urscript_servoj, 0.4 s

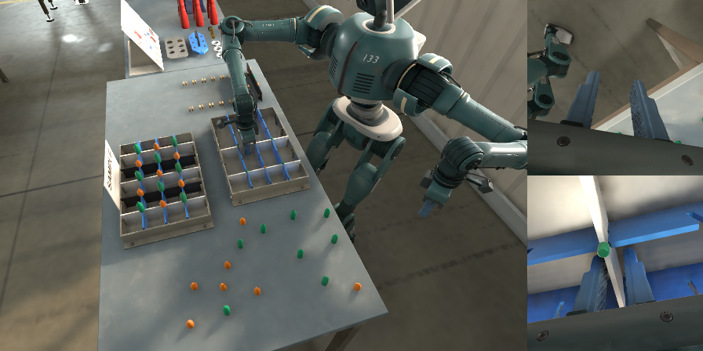R joints 94 37 -114 102 -91 68 87, 444 -155 31, -1 0 -100, -37 -93 0, 19. L joints 129 106 -113 126 -90 108 -53, 275 445 175, 1 0 -100, 96 27 0, 32. Torso joints 413. Base. Camera 931 558 898, -40 -50 -76, -78 62 0
servoj([1.6482, 0.6416, -1.9905, 1.7851, -1.5818, 1.1922, 1.5151]) # right
rq_move(212) # right
servoj([2.2503, 1.8542, -1.9657, 2.1931, -1.5623, 1.8817, -0.9183]) # left
rq_move(181) # left
set_torso([0.413])
set_base([0.000, 0.000, 0.0000])

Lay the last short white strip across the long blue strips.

servoj([1.7560, 0.7029, -1.9266, 1.8547, -1.4920, 1.3061, 1.4023]) # right
rq_move(200) # right
